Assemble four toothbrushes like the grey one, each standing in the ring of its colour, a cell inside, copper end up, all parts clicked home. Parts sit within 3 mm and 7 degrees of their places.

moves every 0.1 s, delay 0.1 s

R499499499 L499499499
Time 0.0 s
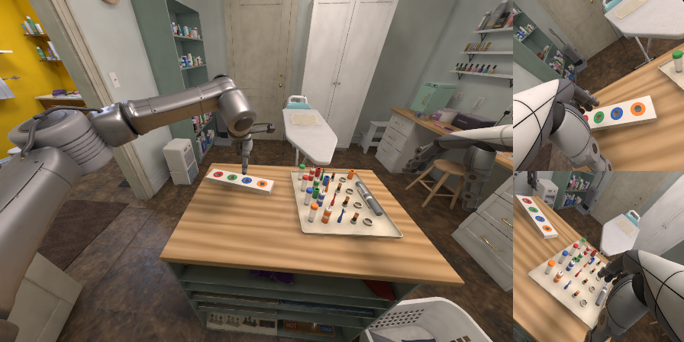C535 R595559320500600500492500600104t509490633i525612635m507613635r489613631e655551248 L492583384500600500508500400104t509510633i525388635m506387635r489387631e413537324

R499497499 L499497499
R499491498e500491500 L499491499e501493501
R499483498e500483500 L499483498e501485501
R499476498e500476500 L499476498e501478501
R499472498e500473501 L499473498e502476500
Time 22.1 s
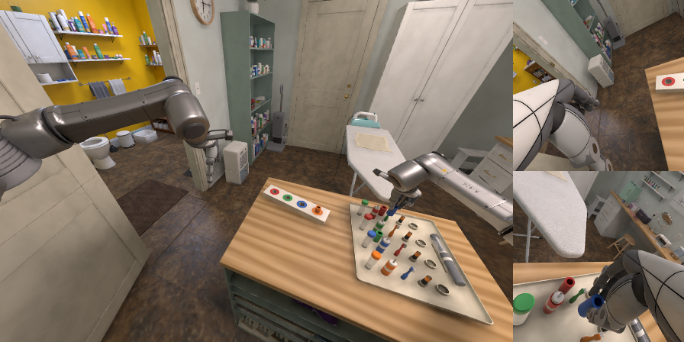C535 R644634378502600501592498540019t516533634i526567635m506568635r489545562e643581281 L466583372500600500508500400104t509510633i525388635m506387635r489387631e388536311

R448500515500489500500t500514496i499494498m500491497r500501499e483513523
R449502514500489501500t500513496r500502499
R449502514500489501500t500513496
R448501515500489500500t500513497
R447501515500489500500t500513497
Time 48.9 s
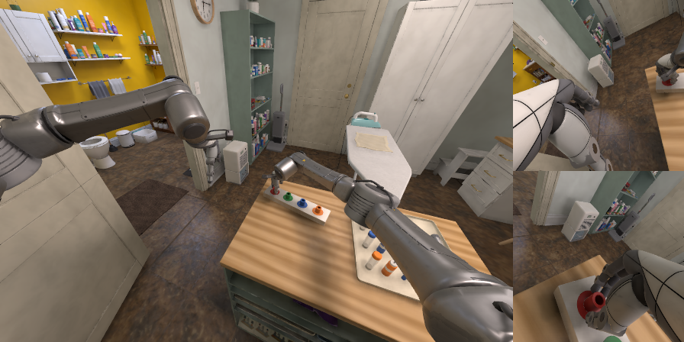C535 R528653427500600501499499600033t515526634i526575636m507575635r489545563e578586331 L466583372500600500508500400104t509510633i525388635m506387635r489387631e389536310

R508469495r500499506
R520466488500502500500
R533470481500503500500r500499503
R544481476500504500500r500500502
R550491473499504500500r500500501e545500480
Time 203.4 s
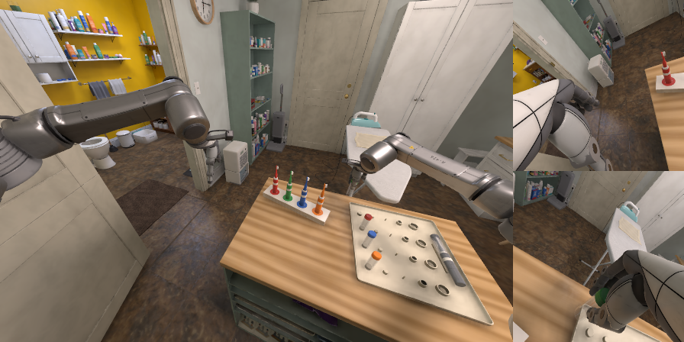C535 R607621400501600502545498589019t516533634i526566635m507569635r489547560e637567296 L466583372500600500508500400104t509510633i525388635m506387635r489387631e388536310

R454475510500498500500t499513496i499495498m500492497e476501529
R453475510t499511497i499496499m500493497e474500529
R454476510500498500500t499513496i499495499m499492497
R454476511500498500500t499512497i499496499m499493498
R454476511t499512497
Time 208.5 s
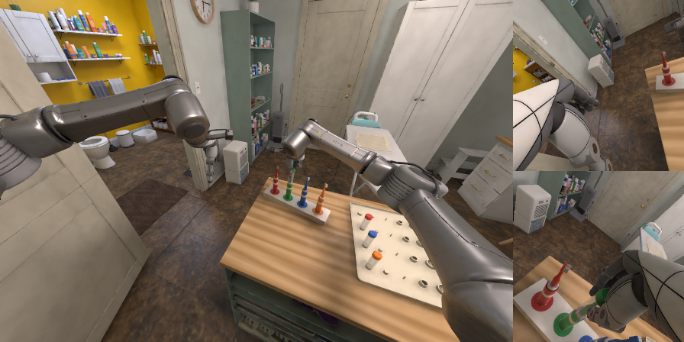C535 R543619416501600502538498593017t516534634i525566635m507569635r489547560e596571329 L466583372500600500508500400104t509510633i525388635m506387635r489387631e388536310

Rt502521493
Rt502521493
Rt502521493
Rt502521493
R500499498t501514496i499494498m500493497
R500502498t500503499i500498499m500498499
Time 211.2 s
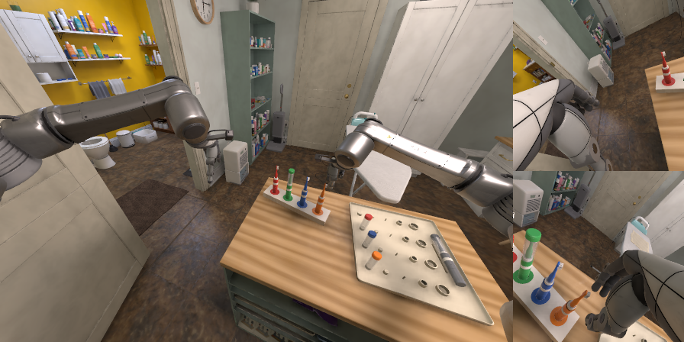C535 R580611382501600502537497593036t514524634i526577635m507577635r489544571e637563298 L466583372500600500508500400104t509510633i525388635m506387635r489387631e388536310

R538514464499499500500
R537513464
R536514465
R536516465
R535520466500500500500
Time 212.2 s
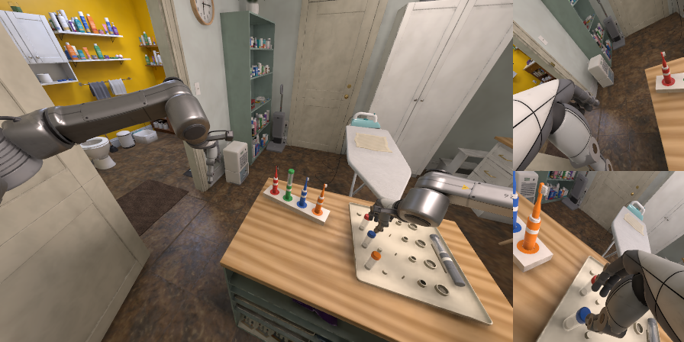C535 R612634353501600502536498593036t514524634i526577635m507577635r489544571e652549264 L466583373500600500508500400104t509510633i525388635m506387635r489387631e388537311

R500511497500499500500
hold
hold
hold
R500512500
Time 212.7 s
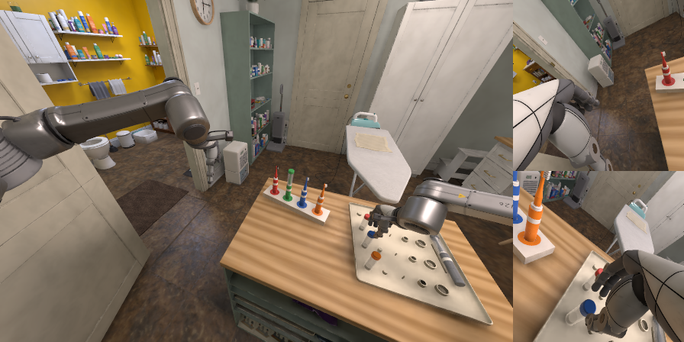C535 R613638352501600502535498594036t514524634i526577635m507577635r489544571e653551263 L466583372500600500508500400104t509510633i525388635m506387635r489387631e388537311

R500526500
R499529499
R499524498
R499513498
hold
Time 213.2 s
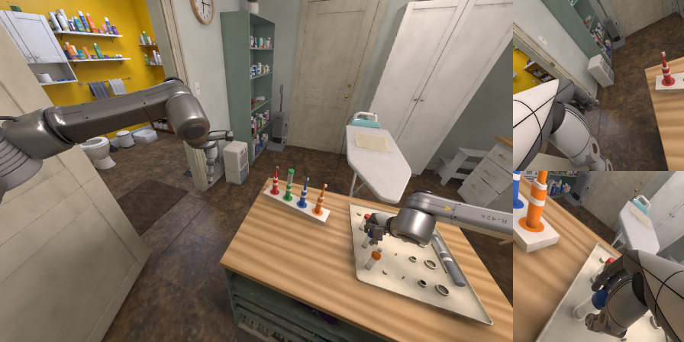C535 R613650352501600502535498594036t514524634i526577635m507577635r489544571e652559265 L466583372500600500508500400104t509510633i525388635m506387635r489387631e388537311

hold
hold
Rt500501500i500499500m500498500
Rt501504500i500496500m500495500
Rt501508500i500492500m500492500
Rt502510500i500490500m500490500
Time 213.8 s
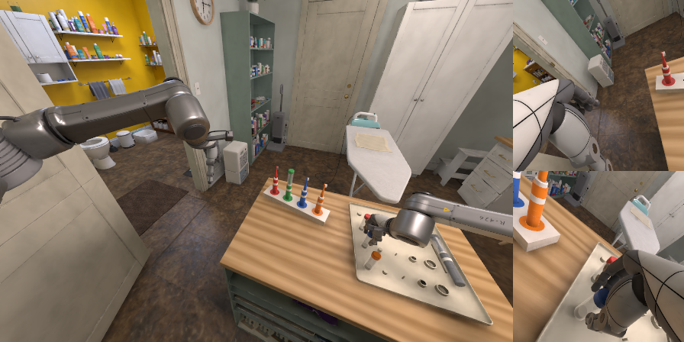C535 R613651352501600502535498594028t515528634i526573635m507572635r489544571e652560265 L466583372500600500508500400104t509510633i525388635m506387635r489387631e388537311

Rt502510500i500490500m500495500
Rt500499500i500498500m500500499
Rt500505498i499499499m500498498r500500499
Rt501511496i499496498m500494497r500500497
R499497499t501512497
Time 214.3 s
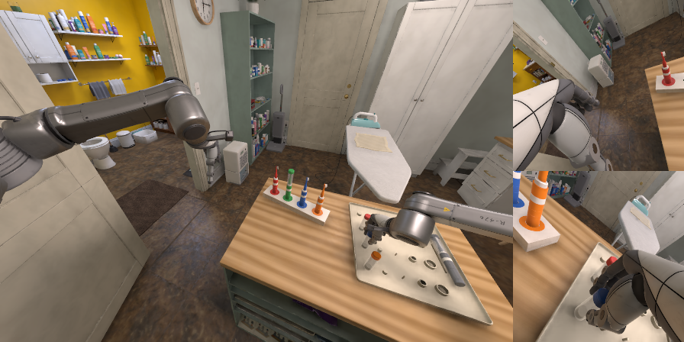C535 R613650352501600502535498594021t515531634i526568635m507569635r489544571e652560265 L466583372500600500508500400104t509510633i525388635m506387635r489387631e388537311

R499489499t501511497i499494498r500500497
R499479499t501510497r500500497
R498467500t501511497r500500497
R496458502t501511497r500500497
R491452506t501512497m500494498r500501497
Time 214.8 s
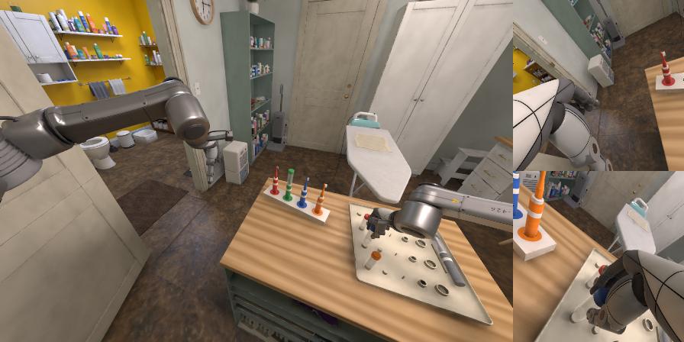C535 R613640352501600502535498594020t516532633i525568635m507568635r489544566e653554264 L466583372500600500508500400104t509510633i525388635m506387635r489387631e388537311

R486450512t501514496i499493498m500493498r500501497
R481452517t501515496i499492498r500501497
R476456521500499500500t501515496m499492498r500501497
R472461526t501515496
R469466529500499500500t501515496r500501498
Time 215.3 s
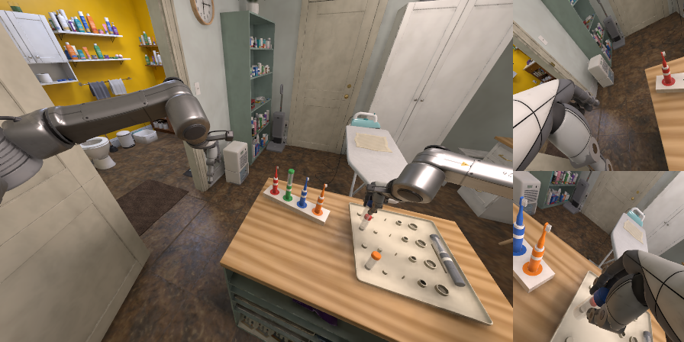C535 R602614363501600502534498594019t516533634i526568635m506567635r489545561e650550272 L466583372500600500508500400104t509510633i525388635m506387635r489387631e388537311

R466471531t501515496r500501499
R464474533500499500500t501515496
R463477534t501515496
R462480534t501515496
R462481534501499499500t501515496
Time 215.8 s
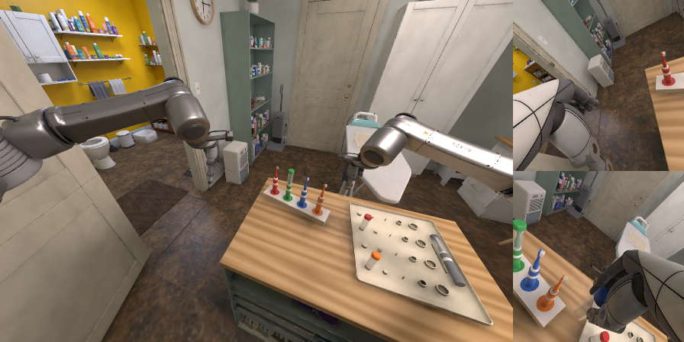C535 R586602379500600501533499594019t516533634i526568635m506567635r489546560e642558291 L466583372500600500508500400104t509510633i525388635m506387635r489387631e388536311

R462481534t501515496
R462481535501499500500t501515496
R463485534t501515496
R466494531t500515496
R471505526t500515496
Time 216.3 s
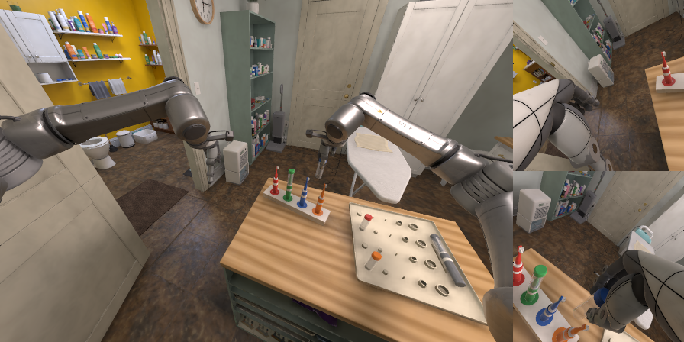C535 R566593398501600501532499595019t516533634i526568635m506567635r489546560e623559313 L466583372500600500508500400104t509510633i525388635m506387635r489387631e388536310

R482513517501499500500t500515495
R492516507t500515495
R499511501t500515495
Rt500515496
R501499498501500500500t500515496
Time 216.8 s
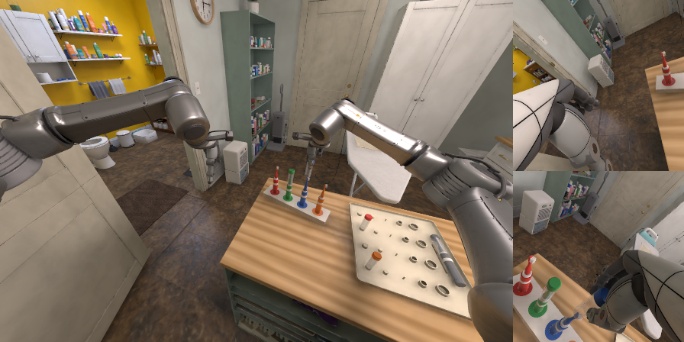C535 R559599405501600501531499595019t516533634i526568635m506567635r489546560e615562320 L466583372500600500508500400104t509510633i525388635m506387635r489387631e388536310

Rt500515496
Rt500515496
R500501498t500515496
R501503498t500515496
R502506498t500515496
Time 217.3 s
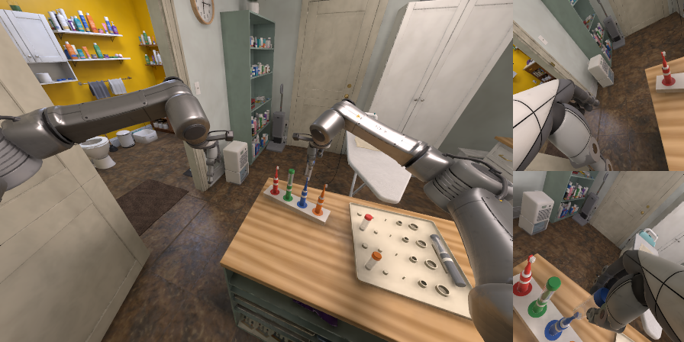C535 R560600404501600502531498595019t516533634i526568635m506567635r489546560e615562320 L466583372500600500508500400104t509510633i525388635m506387635r489387631e388536310

R501508498t500515496
R500514498t500515495
R499520499t500515495
R499526499t500515495
R500530499t500515496e497521499
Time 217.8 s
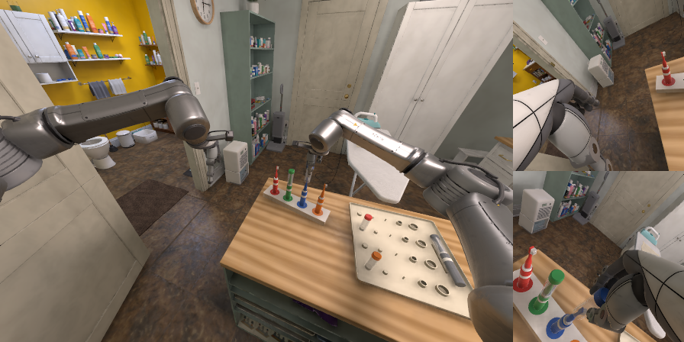C535 R560610404501600501531498595019t516533634i526568635m506567635r489546560e616567319 L466583372500600500508500400104t509510633i525388635m506387635r489387631e388536310

R500527499t500515496e497520499
R500522498t500515496e497513500
R499514498t500515496
R499508498t499515496
Rt499515496
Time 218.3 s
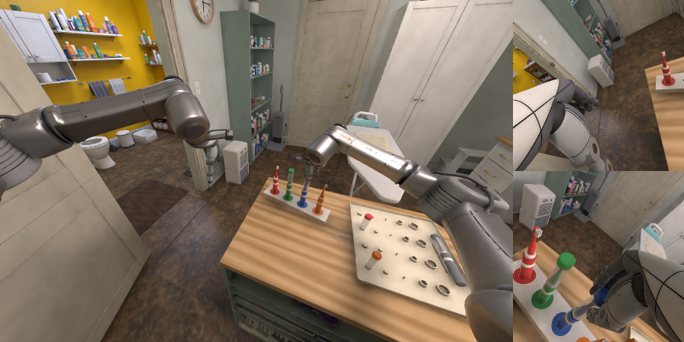C535 R560619404501600502531498595019t516533634i526568635m506567635r489546560e616572318 L466583372500600500508500400104t509510633i525388635m506387635r489387631e388536310

Rt499515496
Rt499515495
Rt499515495
R500499499t500519494i498491497m500491496
R499501499t501528489i498486495m500486494r500500501
R498504498t501529488i498485494m500486493
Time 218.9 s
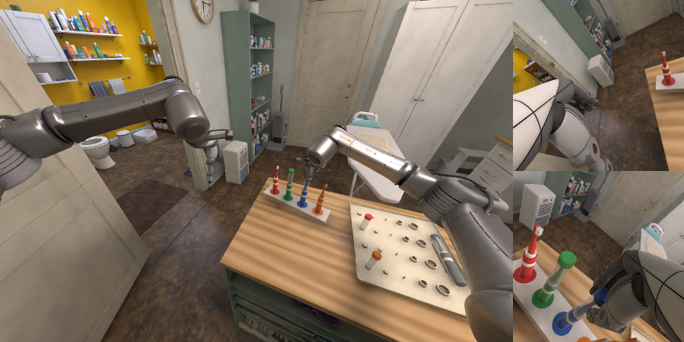C535 R560620404501600502531498595019t516533634i526568635m506567635r489546560e616573318 L466583372500600500508500400104t509510633i525388635m506387635r489387631e388536310

R498506498t501531488i498484494m500484493
R499509498t501530488
R500511498t501530488m499485494r500500499
R501512499t501530488
R501512499t501530488
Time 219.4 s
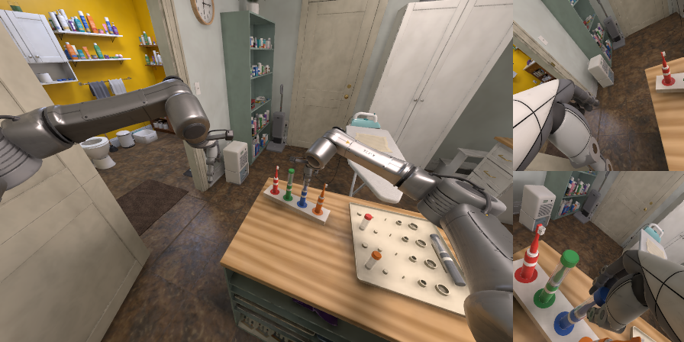C534 R560621405501600503531497595017t516533634i527566635m507567635r489546561e616573319 L466583372500600500508500400104t509510633i525388635m506387635r489387631e389536311

R501511499t503530488
R501505499t503530488i496485495
R501499499t503530488
R501495499t503530488
R501492498t503530488m499484493
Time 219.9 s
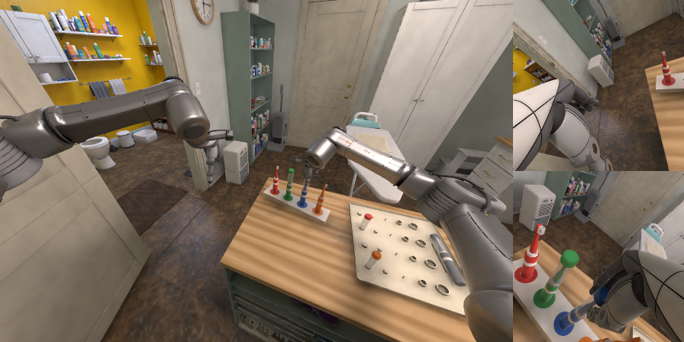C535 R560621405501600502531498595017t516533633i526567635m507567635r489546560e615573319 L466583373500600500508500400104t509510633i525388635m506387635r489387631e389536311

R500492497t503530488
Rt503530488
Rt503530488
Rt503530488
Rt503530488
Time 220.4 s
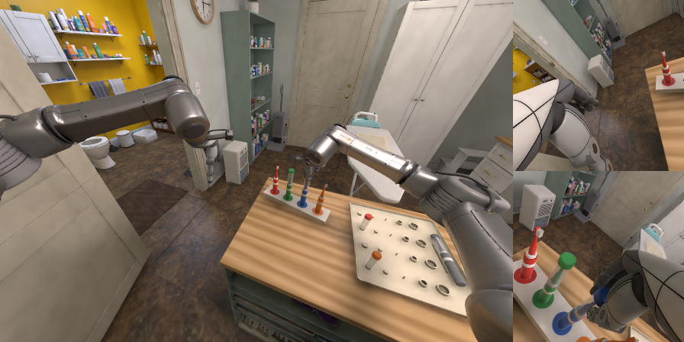C535 R560619404501600502531498595017t516533634i525567635m505566635r489546560e616572318 L466583372500600500508500400104t509510633i525388635m506387635r489387631e388536310

Rt503530488
Rt502530488
Rt502526490i498486495m500487494
R499500499t501511497i499494498m500494498
R499503499t500499500i500501500m501500500
R500504499m500501500
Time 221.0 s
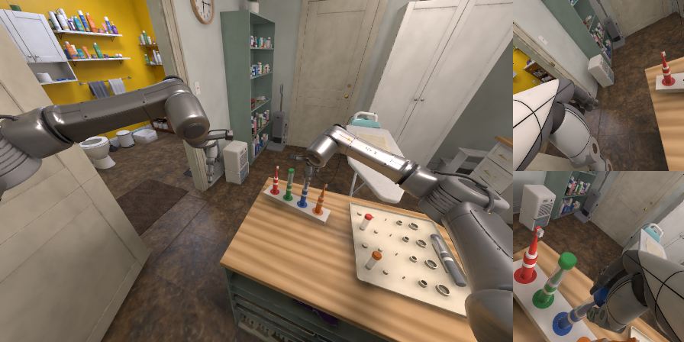C535 R560620404501600502531498595018t516533634i525568635m505567635r489546560e616572318 L466583372500600500508500400104t509510633i525388635m506387635r489387631e388536310

R500502499i500501500
Rt500500499i500501500m500501500
Rt500499500i500502500m500502500
R499497498t499495500i500506500m500507500r500499502
R499496498t499493500i500508500m501509499r500499506
R500488499t499495500i500505500m501506500r500499507
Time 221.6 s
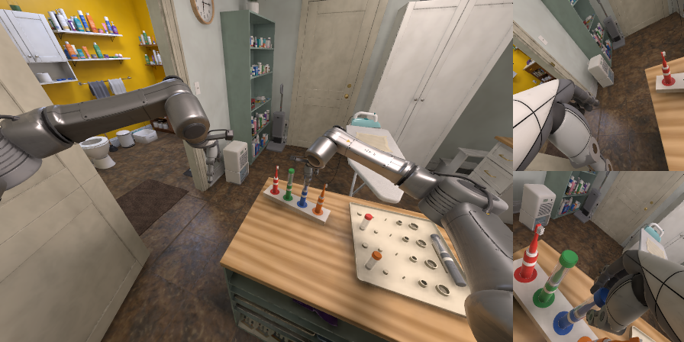C535 R560621404501600502531498595025t515529634i525571635m505571635r489546560e616572318 L466583372500600500508500400104t509510633i525388635m506387635r489387631e388536310

R500478499r500499506
R501466498r500499505
R504459496r500499504e501483502
R518470489r500499503e511489493
R533490481
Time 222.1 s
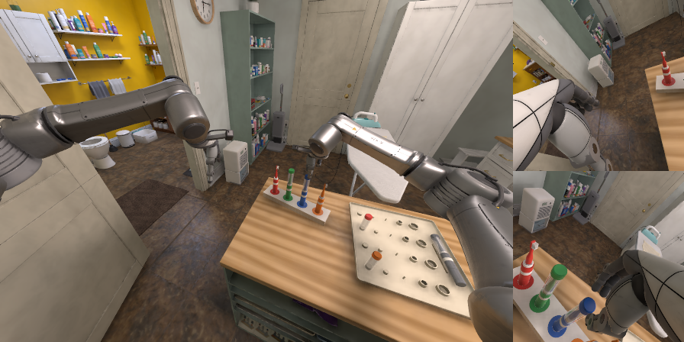C535 R562606403501600502531498595036t514524634i525576635m506577635r489544570e619565317 L466583372500600500508500400104t509510633i525388635m506387635r489387631e388536310

R542507478500501500500
R543515478
R542518478
R541518478
R540518478500501500500
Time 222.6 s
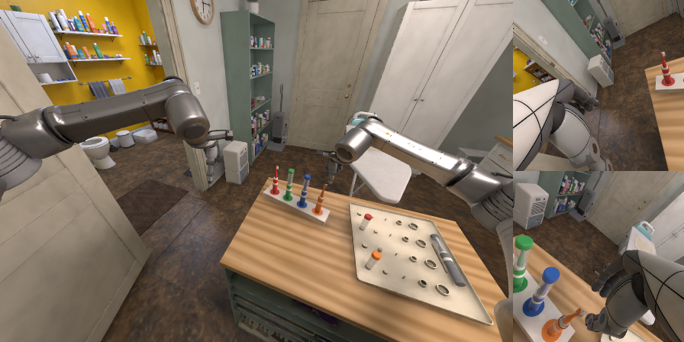C535 R581611393501600502532497595036t514524634i525576635m506577635r489543571e632565303 L466583372500600500508500400104t509510633i525388635m506387635r489387631e388536310

R541519478
R541519478
R541518478
R540518478499501500500
R539520478
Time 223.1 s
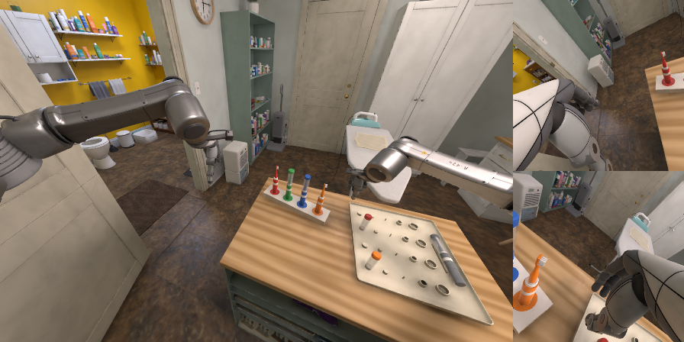C535 R603621382501600502532497595036t514524634i525576635m506577635r489543571e645562285 L466583372500600500508500400104t509510633i525388635m506387635r489387631e388536311

R535522481500501500500
R529525484
R519524489
R510522494500501500500
R503513497
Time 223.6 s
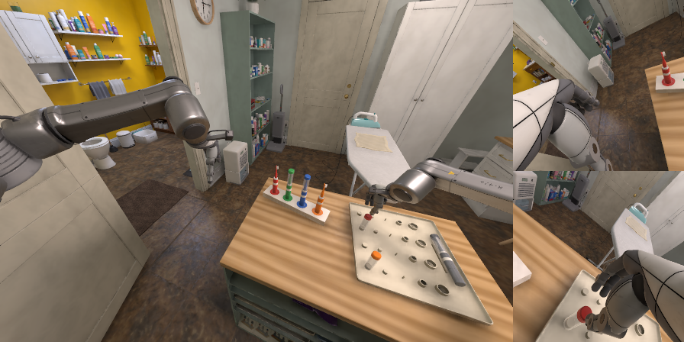C535 R620634374501600502533498594036t514524634i525576635m506577635r489543571e650559273 L466583372500600500508500400104t509510633i525388635m506387635r489387631e388536311

R500505498
hold
hold
hold
hold
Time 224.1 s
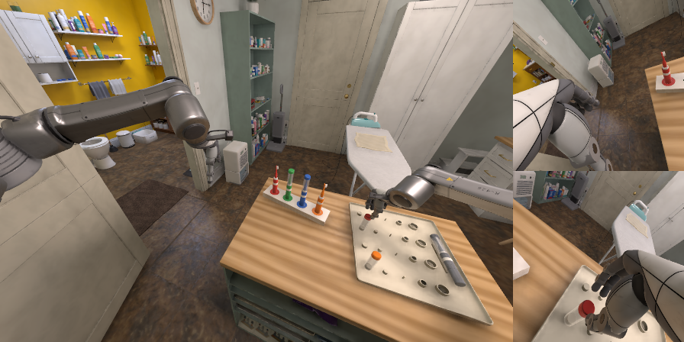C535 R621638373501600502534498594036t514524634i525576635m506577635r489543571e650561273 L466583372500600500508500400104t509510633i525388635m506387635r489387631e388536311

R498512499
R497526498
R498529498
R499524499
R499513499
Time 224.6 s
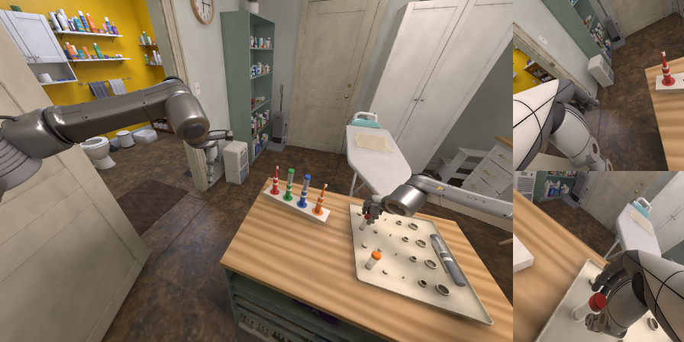C535 R621648373501600502534498594036t514524634i525576635m506577635r489543571e649566274 L466583372500600500508500400104t509510633i525388635m506387635r489387631e388536311

R498503498
hold
hold
Ri500499500m500498500
Rt501504501i500495500m500495500
Rt501507501i500492500m500491500
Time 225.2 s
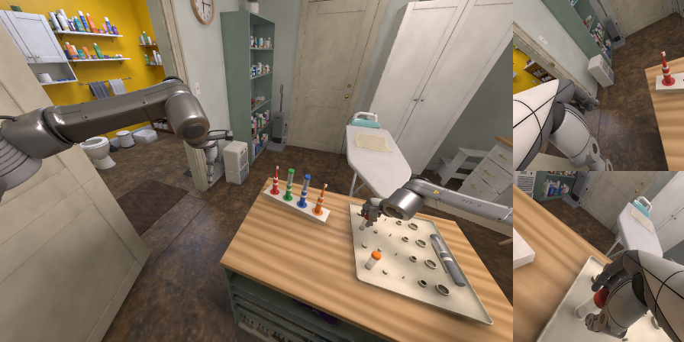C535 R621650373501600502534498594036t514524634i525576635m506576635r489543571e649568275 L466583372500600500508500400104t509510633i525388635m506387635r489387631e388536311

Rt502510500i500489500m500489500
Rt502511500i500495500m500495500
Rt500500499i500495500m501500500
Rt500505498i500498499m500497498
Rt501510497i499494498m500493497r500500498
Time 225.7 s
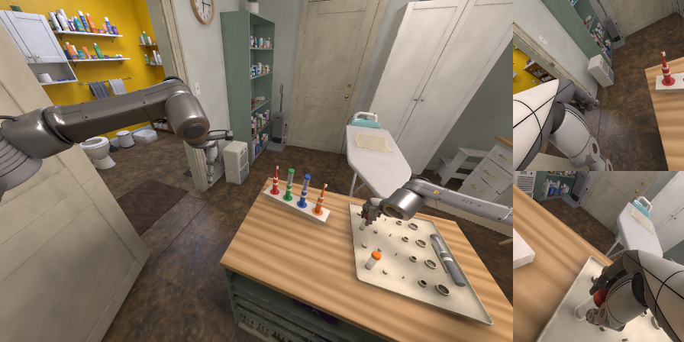C535 R621650373501600502534498594021t515531635i526568636m507569636r489543571e649568275 L466583372500600500508500400104t509510633i525388635m506387635r489387631e388536311

Rt502518495i499493497m499490496r500500497
Rt501516496m500492497r500500497
R499497499t501516496r500500497
R499489499t501516496m500492497r500500497
R499479499t501516495i498493498r500500497
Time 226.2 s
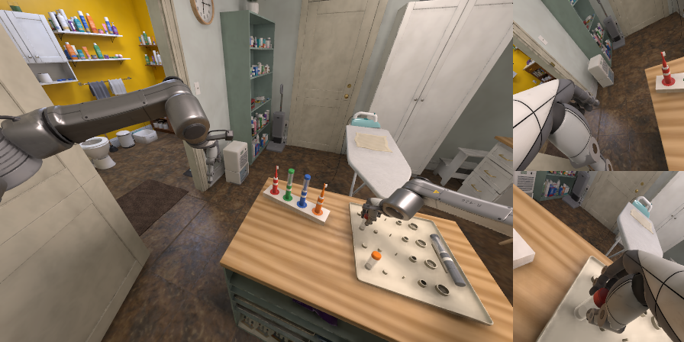C535 R621650373501600502534498594019t515532634i526566635m507567635r489544567e649567274 L466583372500600500508500400104t509510633i525388635m506387635r489387631e388536311

R498467499t501516495r500501497
R497457500t501516495r500501497
R492450503t501517495i499492497m500491496r500501497
R487447506t501517495r500501497
R481449510500499500500t501517495
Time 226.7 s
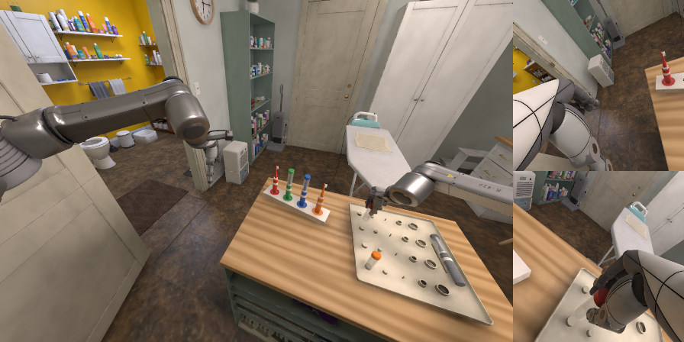C535 R619629374501600502534498594019t516532634i526567635m507567635r489545562e650556274 L466583372500600500508500400104t509510633i525388635m506387635r489387631e388536311

R475452513t501517495i498492498m499491497r500501498
R469456517t501517495r500502499
R465461519t501517495
R461468522t501516495r500501500
R457473523500499500500t501516495
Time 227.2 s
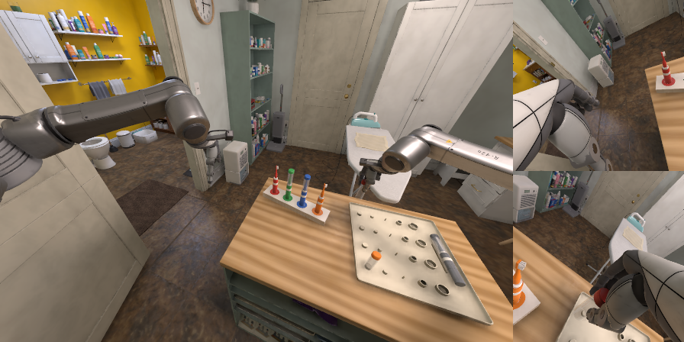C535 R606608382501600502534498594019t516532634i525567635m506567636r489547560e646555283 L466583372500600500508500400104t509510633i525388635m506387635r489387631e388536311

R455478524t501517495
R454482525t501517495e469510544
R452486526t501516495e466510543
R452489526500499499500t501516495m500491496e462508542
R452490526t501516495
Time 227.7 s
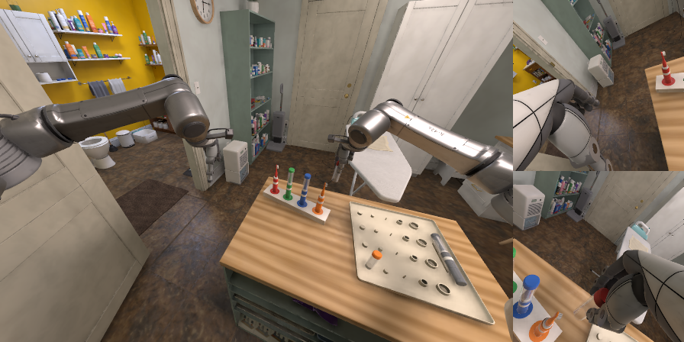C535 R582596396500600502533498594018t516532634i525567635m506567636r489547560e631558305 L466582372500600500508500400104t509510633i525388635m506387635r489387631e388536310

R452492526t501516495
R452491526501499500500t501517495
R452492526t501517495
R453492526t501517495
R452492526t501517495
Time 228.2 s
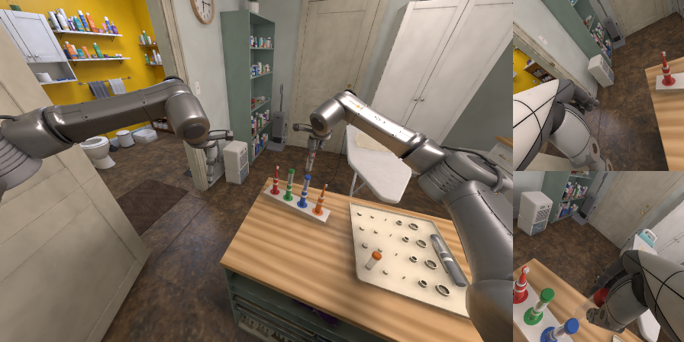C535 R557593410501600501531499595018t516532634i525567635m507567635r489547560e610559324 L466583372500600500508500400104t509510633i525388635m506387635r489387631e388536310

R453494527t501517495
R454497526t501517495
R459505523502499500500t501517495e451503515
R467514518t501517495
R481519511t501517495
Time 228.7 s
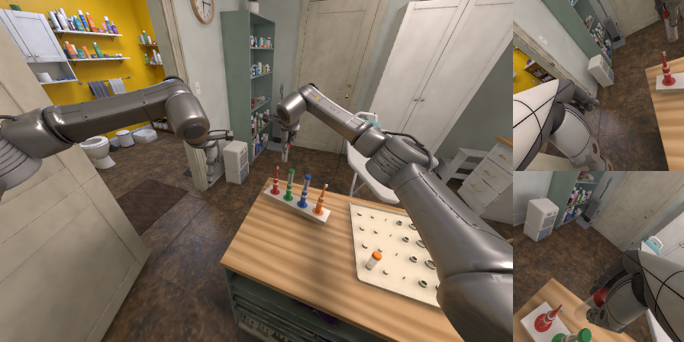C535 R533592425501600501531499595018t516532634i525567635m507567635r489547560e583556335 L466583372500600500508500400104t509510633i525388635m506387635r489387631e389536310

R493518504t501517495
R500511500t501517495
R501504499t501516495
Rt501516495
Rt500517495
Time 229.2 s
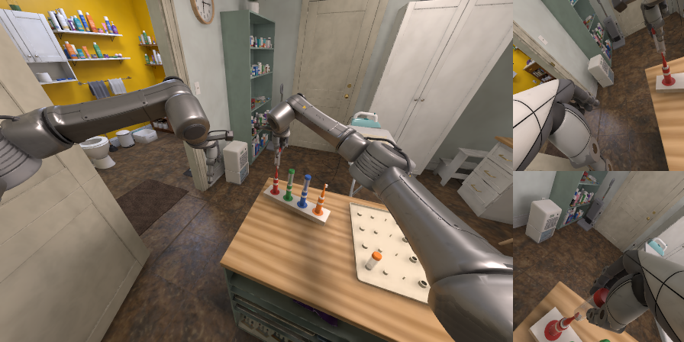C535 R527599428501600502531498595019t516532634i525567635m507567635r489547560e577559336 L466583372500600500508500400104t509510633i525388635m506387635r489387631e388536310

Rt500517495
Rt500517495
R501499498t500516495
R502499498t500516495
Rt500516495
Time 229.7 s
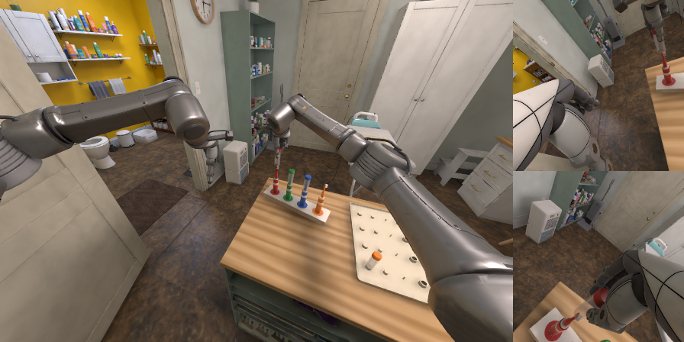C535 R528599428501600502531498595019t516532634i525567635m507567635r489547560e577559336 L466583372500600500508500400104t509510633i525388635m506387635r489387631e388536310

R501499498t500517495
Rt500517495
Rt500517495
Rt500516495
R500500498t500516495
R500503498t500516495
R500506499t500517495
R500511499t500517495
